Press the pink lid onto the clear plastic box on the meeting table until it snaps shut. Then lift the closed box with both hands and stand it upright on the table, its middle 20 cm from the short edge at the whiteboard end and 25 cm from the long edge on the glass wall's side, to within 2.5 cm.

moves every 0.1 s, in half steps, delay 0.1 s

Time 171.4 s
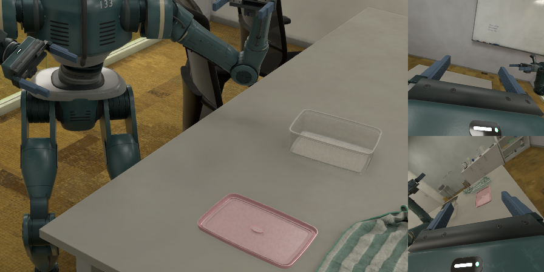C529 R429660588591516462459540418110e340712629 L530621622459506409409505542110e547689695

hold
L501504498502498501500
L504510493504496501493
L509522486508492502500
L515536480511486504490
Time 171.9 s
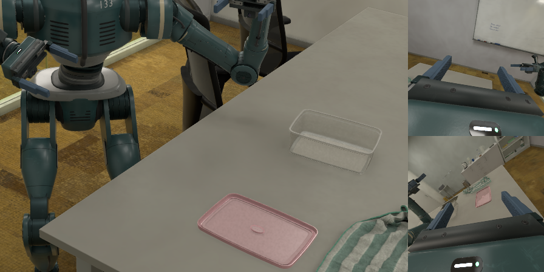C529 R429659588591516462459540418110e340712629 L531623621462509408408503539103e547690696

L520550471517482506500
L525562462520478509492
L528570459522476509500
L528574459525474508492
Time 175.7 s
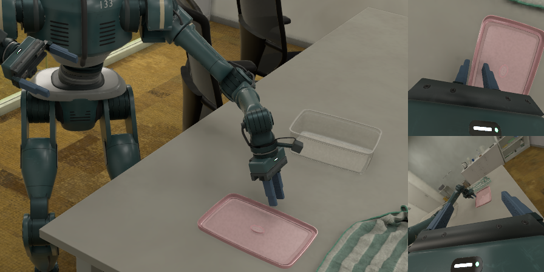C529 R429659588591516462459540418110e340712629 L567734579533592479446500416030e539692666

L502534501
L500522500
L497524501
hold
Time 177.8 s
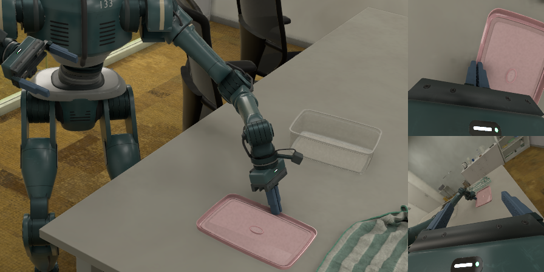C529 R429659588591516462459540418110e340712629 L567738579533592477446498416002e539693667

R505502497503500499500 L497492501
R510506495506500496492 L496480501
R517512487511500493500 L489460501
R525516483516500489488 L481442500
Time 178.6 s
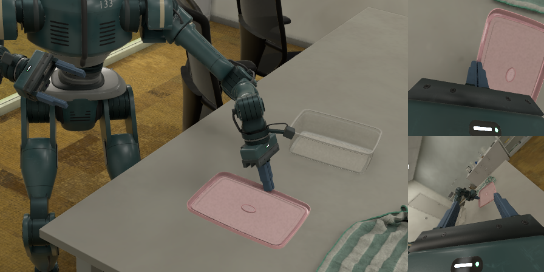C529 R440667580593509465468565432070e351718632 L554714579534591478449498414000e541687663

R538528466526502479500 L420440499493486502500e514454482
R536530466527502481484 L413448497492482504500e506460475
R535530465527502481500 L406456497488476505500e500464468
R533528462526502479489 L404462496486472504500e496466467
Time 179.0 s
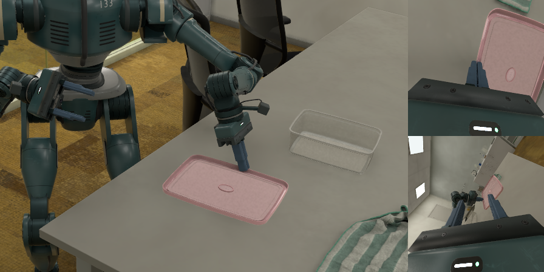C529 R448673573594503465477580445049e361721636 L537704578536590476461491408000e543677658

R533530464526502479500 L408466497485472506500e492462461
R533530464527502481500 L411466496484470505500e488460460
R531530464525500481500 L413464497484470505500e483458456
R527530463525500481500 L417464496484470505500e479456455
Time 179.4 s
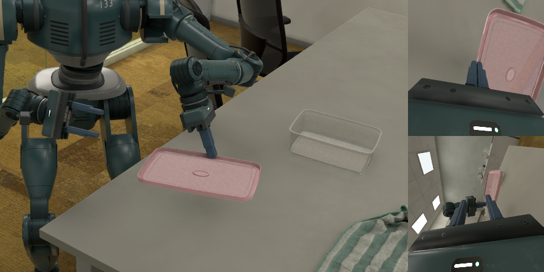C529 R456681564593495464492593465042e369723638 L515695577539588473485477404000e540669649

R521526467522502484500 L428464495485474506500e479452460
R519520475517502487500 L440466497488482505500e481452467
R512514483511502491500 L460474500493488502500e485466476
R506508489508500496500 L477484499497492501500e490482486
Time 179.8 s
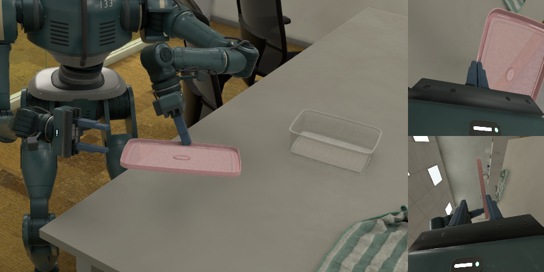C529 R459685560592491462500597476042e375723638 L504689577541587471498470405000e536659641

R504502495503500497500 L490494499e496492494
L496498501499500502500
R500502500 L500500500
hold
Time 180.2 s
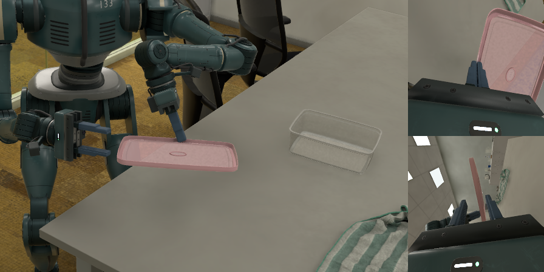C529 R460685559592490462501597477042e375723639 L502688576540587472499469405000e535658640

hold
hold
R506498496
R512498489499500502497
R523498482499498502500
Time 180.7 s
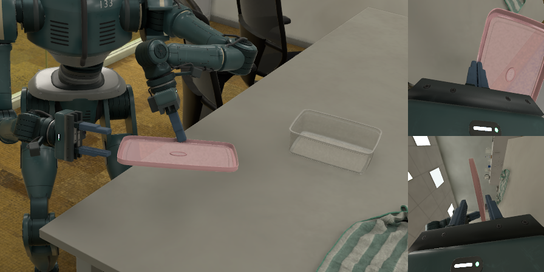C529 R462685557592491462500597477039e376722637 L503688576540587472499469405000e535658640

R533498477500498500491
R537496478
R535496482
R527498488
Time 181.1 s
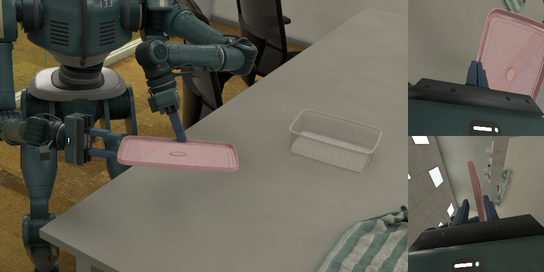C529 R469684553592491463501597477033e381719632 L503688576540587472499469405000e535658640

R517498493
R509498497
R503500499501500503497
hold
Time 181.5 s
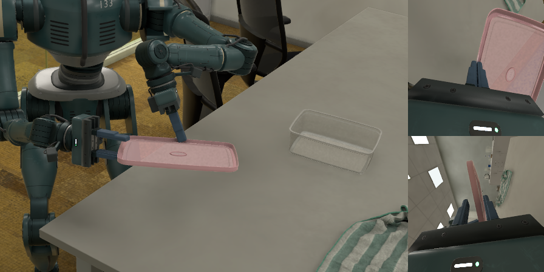C529 R471684552592491463500597478030e383718631 L503688576540587472499469405000e535658640

R498500499500500500478
R500500500
hold
hold
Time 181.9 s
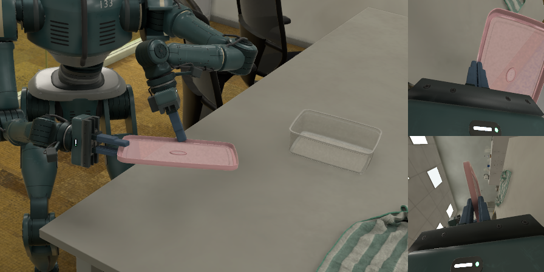C529 R471684552592492463500597478011e383718631 L503688576540587471499469405000e535658641

hold
R500498500501500498496
R500498500501500498504
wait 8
L500502500501500498522
hold
hold
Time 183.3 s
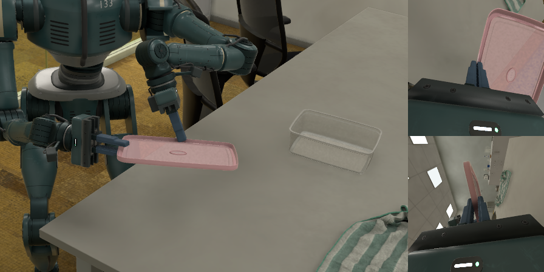C529 R471684551592491462499597477011e383718631 L503688577540587472499469405011e535658641

R504500508
hold
hold
L500494500
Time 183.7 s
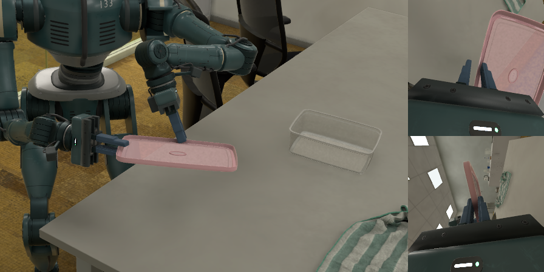C529 R471684552592491461499597477011e383718631 L503688577541587472499470405022e535658640

L499484502e504482501
L502472507501500503500e504472501
Re499500502 L510462516508498502500e508460507
R500500500492502504500e499502502 L527462528515498505500e519448519
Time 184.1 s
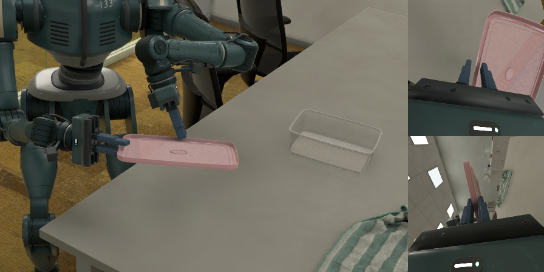C529 R471684552592491463501597478011e383718631 L503684578540588473500471404023e536652641

R500500500478502510500 L549474543526496511500e532442538
R500500500454504519500 L568488556530498512500e541444555
R500500500427508529500 L581500560526500511500e543454567
R502500501413510535500 L586510560522502509500e543470573
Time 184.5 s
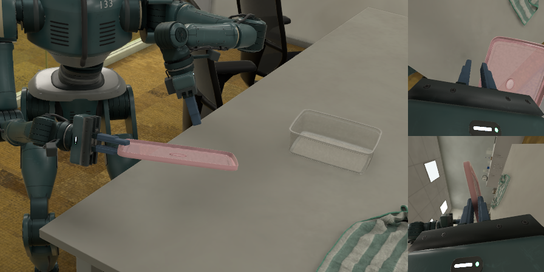C529 R471684552592491463486583446011e380718629 L517680590533594492503491400023e545641653

R502498501408510537500 L586518558519504506500e540490572
R500500500408510537500 L586524553515506505500
R500500500408508537500 L586526551513506504500
R500500500408508537500 L588528552511508504500
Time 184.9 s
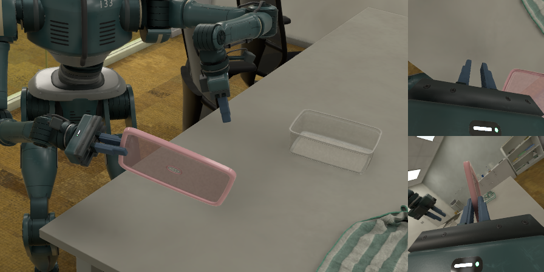C529 R471684552592491462467531411011e372715623 L534684601528596502499502400023e553641668

R500500500408510537500 L588530552510508503500
R499498502408510537500 L586532551508508502504
R499500502408510537500 L587532549506510500500
R500500500420508533500 L588532547504512499506
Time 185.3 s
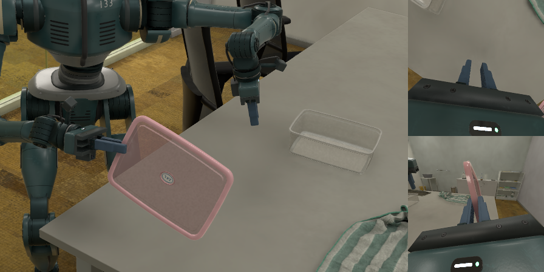C529 R471684552592491462462456418011e365711619 L554691613526596507493509401027e557646684

R502500501444506524500 L586532547504512499500
R500498500468502513500 L585532549504514499503
R499500502488500505500 L587532549503514499500
R500500500 L588532547501514498503
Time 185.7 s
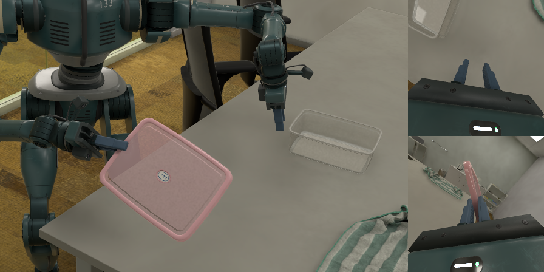C529 R471684552592491463469425442011e363709616 L573698624527596507483512402033e557649697

L588532547501516496500
L588530547499518496503
L585528549499520496500
L580526545498518493500
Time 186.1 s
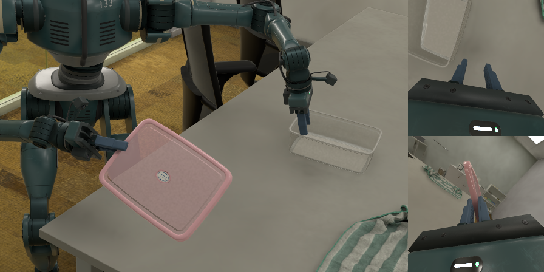C529 R471684552592491463469425442011e363709616 L595706636530595504469514406039e557650706

L570520537498516493500
L551514529497514495500
L534508519499510497500
L518504510499506497500
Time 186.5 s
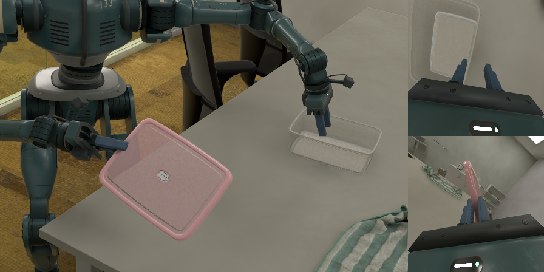C529 R471684552592491463469425442011e363709616 L606709643534594499460514409039e556651711

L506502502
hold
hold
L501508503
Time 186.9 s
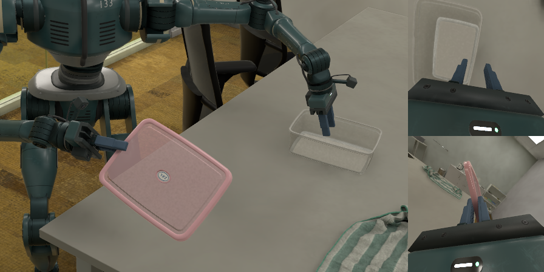C529 R471684552592491463469425442011e363709616 L608710644535594498459514410039e556651712

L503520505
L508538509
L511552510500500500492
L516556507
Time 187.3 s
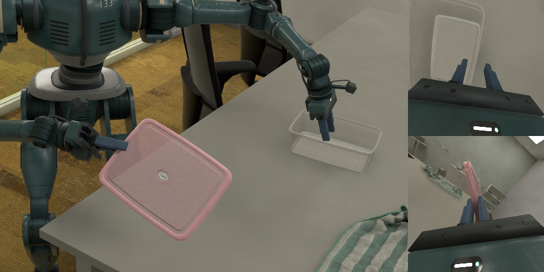C529 R471684552592491463469425442011e363709616 L610719646535594498459514410033e556651711

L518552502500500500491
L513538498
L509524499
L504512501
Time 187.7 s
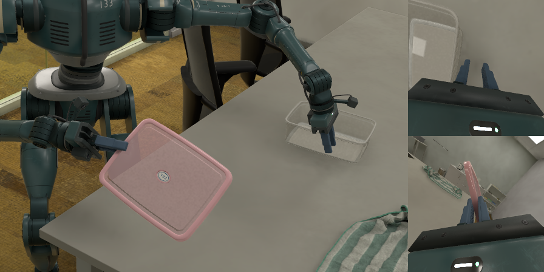C529 R471684552592491463469425442011e363709616 L612726646535594499459514410029e556652708

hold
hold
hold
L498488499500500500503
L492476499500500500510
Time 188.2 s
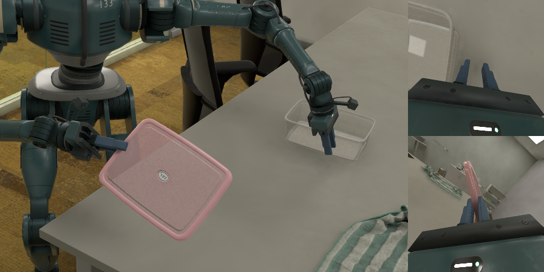C529 R471684552592491463469425442011e363709616 L612727646535594499459514410029e556652708

L482456503
L478444510500500500503
L482458536500502500500
L487484565500504500500
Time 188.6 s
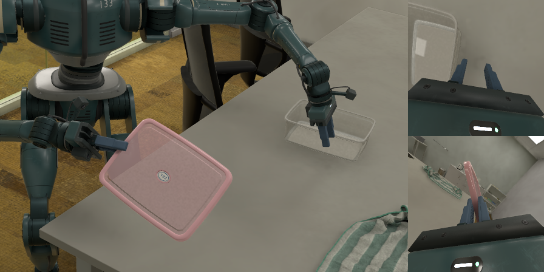C529 R471684552592491463469425442011e363709616 L608716649535594498458514410040e555650716

L494504576500504500500
L501516568500504500491
L510536541
L516550516501500503489
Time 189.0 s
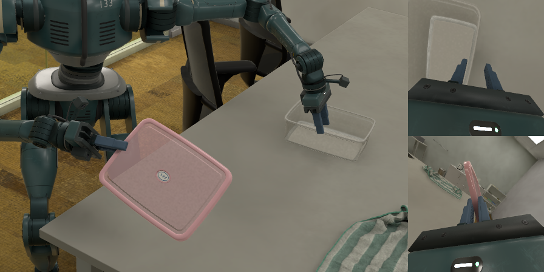C529 R471684552592491463469425442011e363709616 L608719662535594497456514411034e551648726

L516542501
L511528499500500500500
L504514501
hold
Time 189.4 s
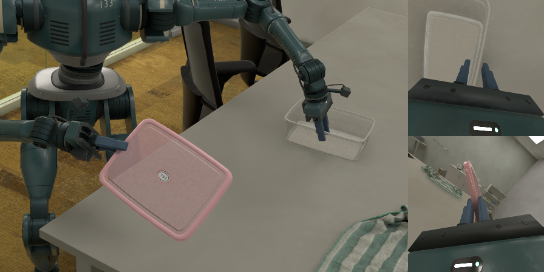C529 R471684552592491463469425442011e363709616 L611727663534594497456514411028e552649723

hold
hold
L500498500500500500472
hold
R501500503
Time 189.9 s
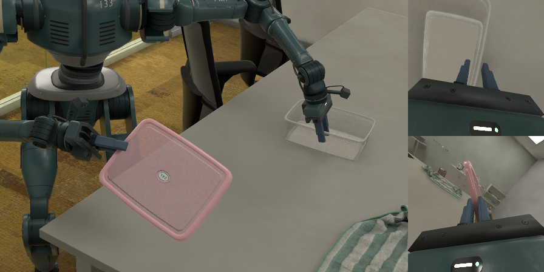C529 R471684552592491463469425442011e363709616 L611727663534594498456514411019e552649723

R501500503498500499500 L499500497
R501500503 L494500494
R501502504 L485500487
R503502505499498502500 L474500477
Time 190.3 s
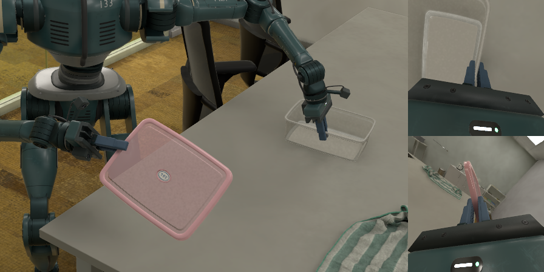C529 R471684553592491463469424442011e363710617 L610727662534594497456514411007e552649723

R503502505 L462500467
R503502505497500501500 L452502455
R502504507 L443502448500498500500
R504504508498498499500 L437502442
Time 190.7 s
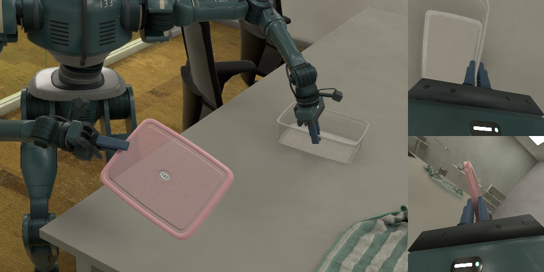C529 R472685554593491463470423443011e363710617 L599727652535594498456514411007e554649719

R506504508497498501500 L437502442
R504502508497498501500 L437502442
R505502510497498501500 L437502442
R505504510496498501500 L435502441500498500500
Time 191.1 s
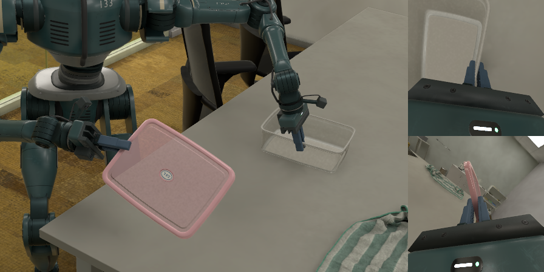C529 R473685556593492465472422444011e363710617 L585727639535594498457514411007e556651711

R505504512496498501500 L437502442
R505506512497498501500 L437502442
R506506513497498501500e501502503 L437502442e505504441
R508504513496496501500e503502503 L437502442
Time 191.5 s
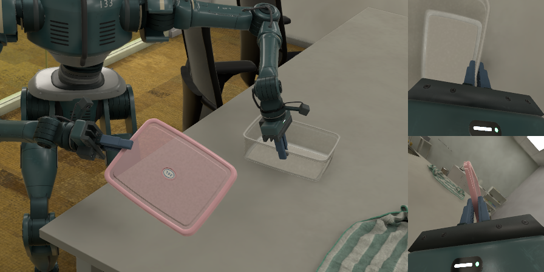C529 R474687558594492467474420446011e363710617 L571727626535594498457514411007e557653698

R508504513496496501500 L438502440
R508504515497498503500 L437502442500498500500
R507504517497498503500 L437502442
R508504515496498501500 L439502442
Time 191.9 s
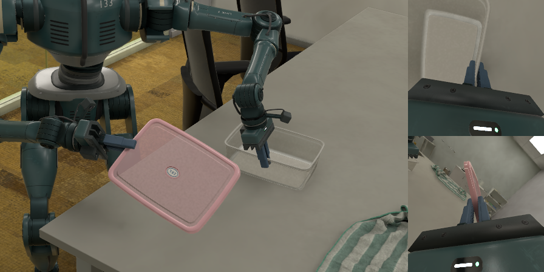C529 R476687561595492469476419447011e363711618 L559727614535594499458514410007e557655683

R508506515496498501500 L439502442
R509506518495496503500 L437502442
R509504518495496503500 L440502445500498500500e477504429
R509504518495498503500 L448502452e477500440
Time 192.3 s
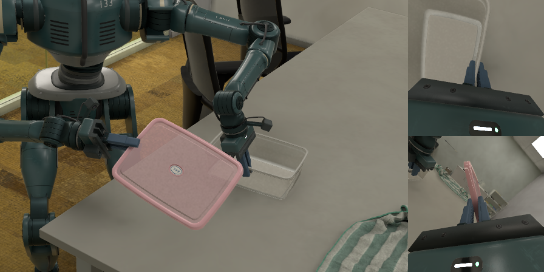C529 R478689565596493472479416450011e363711619 L544727600535594499459515410007e552657668

R509504518496498501500 L458502461
R509504518497496501500 L473502474
R509504518497496503500 L483502482499500502523
R508504515496498501500 L492502491
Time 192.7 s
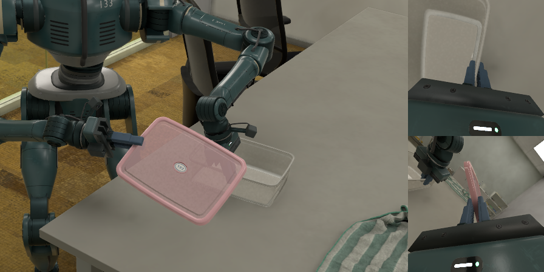C529 R479690569596494474481415451011e363712619 L537726594535594499459514410007e549657660

R506504513496498501500 L499502497
R506504513
R506502513497498501500 L500498500
R506502515497498501500 L500490500
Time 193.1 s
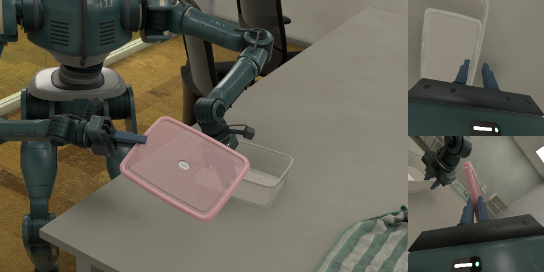C529 R481691572597494475482413453011e364713620 L536727593534594499459514410030e549657659

R506502513497498501500 L500480500
R507502511497498501500 L498462499
R505500510 L499444504498500499497
R503500509497500501500 L506432519496504499500
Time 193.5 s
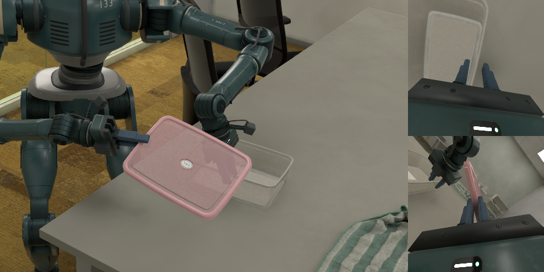C529 R482691574597495477484412455011e364713621 L536720593534594498459514410030e550655661

R503500509496500501500 L517432539494506500493
R506500508 L529442558489510503500
R504502508 L538454571487512502493
R504502508500498500500 L538460576487514502500
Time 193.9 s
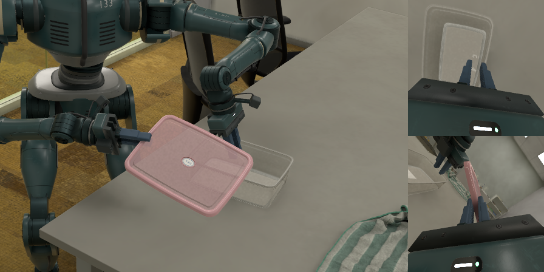C529 R483691576597495477485411456011e365714622 L541707603533594490453507412015e556650679

R503502505 L537462575487514502495
R501500503497500501500 L538462576487512502500
R501500503 L537462573487512502495
R501500503 L532466563489512503500
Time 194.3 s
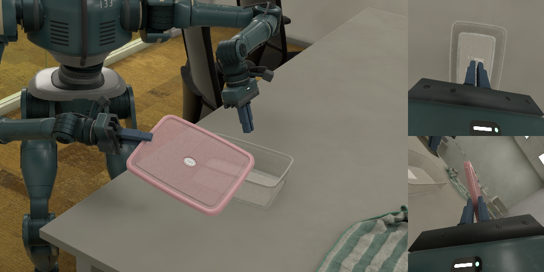C529 R484692578597495478486411457011e365714622 L549698620531592476445497417001e556650707

L526474550491508501500
R501500503 L517482533494506500500
L510490520
L506496508
